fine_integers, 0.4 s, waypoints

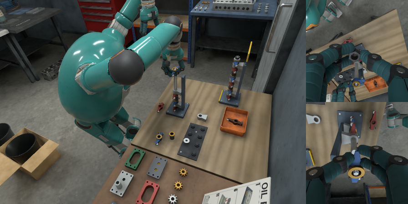R 400 -98 267, -2 17 -99, -97 22 6, 5, tips 0 -12 145, 12 9 146, -12 11 147. L 295 57 371, -2 0 -100, 76 65 -1, 7, tips 0 12 145, 12 -12 146, -12 -13 147. Base. Camera 431 -844 780, -14 72 -68, 99 9 -10
40041,-9800,26713,-18923,23885,2265,506,0,-1198,14485,1151,901,14626,-1151,1136,14694,29466,5730,37089,-13102,-28369,74,720,0,1186,14483,1151,-1169,14581,-1152,-1320,14683,0,0,0

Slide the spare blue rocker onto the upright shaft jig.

40039,-9806,22171,-18919,23885,2268,0,0,1309,13087,1151,-982,13681,-1151,-1256,13499,29485,5732,37080,-13101,-28366,78,0,0,637,14245,1152,-749,14414,-1151,-713,14480,-1,-1,0
